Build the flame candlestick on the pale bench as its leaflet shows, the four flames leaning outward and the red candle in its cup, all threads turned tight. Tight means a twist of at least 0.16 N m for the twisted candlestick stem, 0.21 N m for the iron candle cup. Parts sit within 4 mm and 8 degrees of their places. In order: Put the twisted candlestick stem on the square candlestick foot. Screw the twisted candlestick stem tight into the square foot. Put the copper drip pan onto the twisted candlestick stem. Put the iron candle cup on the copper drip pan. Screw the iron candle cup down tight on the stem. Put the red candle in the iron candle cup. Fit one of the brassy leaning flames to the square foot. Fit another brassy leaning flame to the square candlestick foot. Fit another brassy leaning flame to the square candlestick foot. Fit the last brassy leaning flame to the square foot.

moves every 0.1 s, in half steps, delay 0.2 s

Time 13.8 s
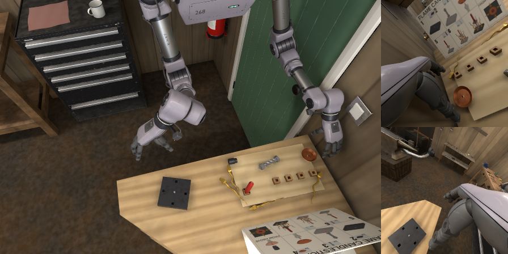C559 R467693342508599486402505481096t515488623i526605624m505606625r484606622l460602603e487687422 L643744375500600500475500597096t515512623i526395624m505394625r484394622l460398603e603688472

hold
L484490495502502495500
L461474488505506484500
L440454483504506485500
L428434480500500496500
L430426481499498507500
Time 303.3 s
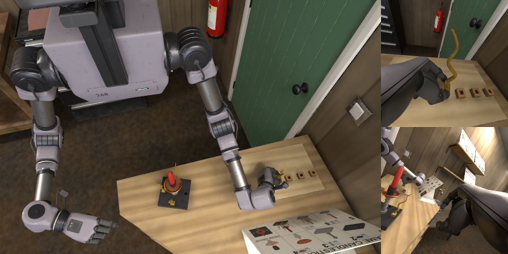C559 R432718285555584499581447473018t515524624i522569625m505543574r489540566l473537559e363704363 L595759342573567513532483407002t512465624i521441625m505456564r488459557l473461552e529703376

L500498500
hold
L500496500
L496480500494496496500
L491464500486490494500
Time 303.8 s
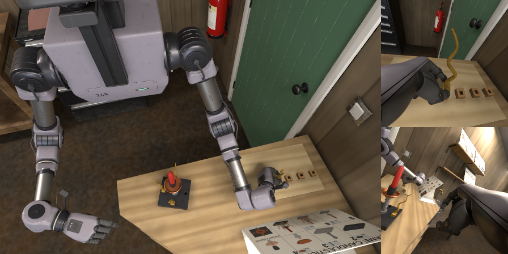C559 R432718285555584499581447473018t515524624i522569625m505543574r489540566l473537559e363704363 L595759342573567513532483407002t512465624i521441625m505455563r488458556l472460551e529703376

L487468500475482490500t509477491i498523489r500499499l500499499
L482482500467476487500
L476490501465472488500
L471494501466470490500
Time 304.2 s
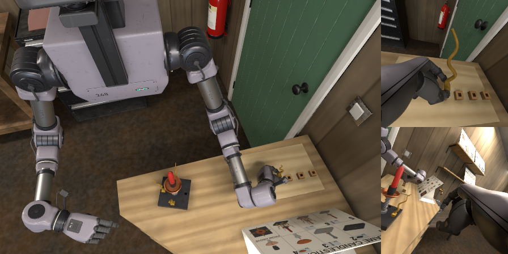C559 R432718285555584499581447474018t515524624i522569625m505543574r489540566l473537559e363704363 L593753342576564511539469413002t513465624i521441625m505455563r488457556l472460551e530704383

L470496497465468493500
L465498497464468496500
L462498499466468499500
L457498499469468500500
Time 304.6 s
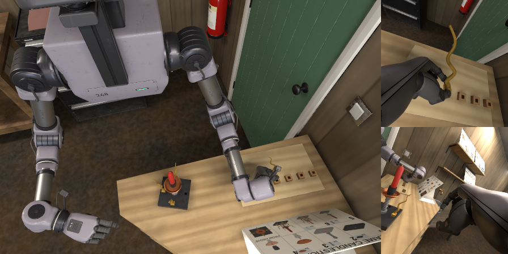C559 R432718285555584499581447474018t515524624i522569625m505543574r489540566l473537559e363704363 L587752342578562512554445436003t515466624i521441625m505455563r488457555l472460551e530704390

L453500496469466500500
L453502495470464502500
L453502495471462505500
L453502492474462506500
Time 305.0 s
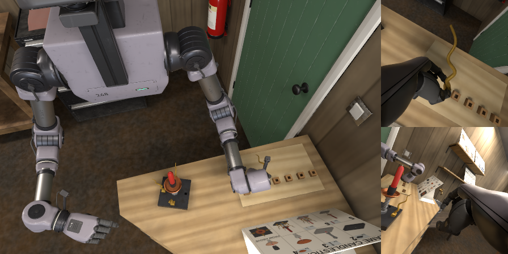C559 R432718285555584499581447474018t515524624i522569625m505543574r489540566l473537559e363704363 L577752341575565516565433466003t515466624i522441625m505455563r488457555l472460551e530704396

L451504491477460507500
L450504489478460509500
L450504489478460509500
L453504490479460511500
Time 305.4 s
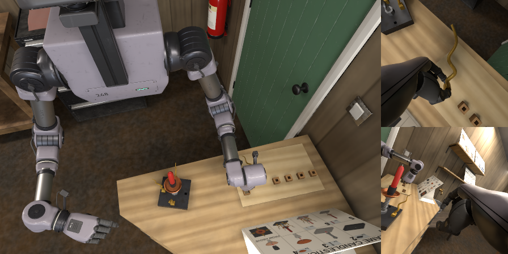C559 R432718285555584499581447474018t515524624i522569625m505543574r489540566l473537559e363704363 L566753340566571524574432499003t515466624i522441625m505455563r488457555l472460551e529704401

L450504489479460513500
L450504489480460514500
L449502488483460515500
L449500488484460517500
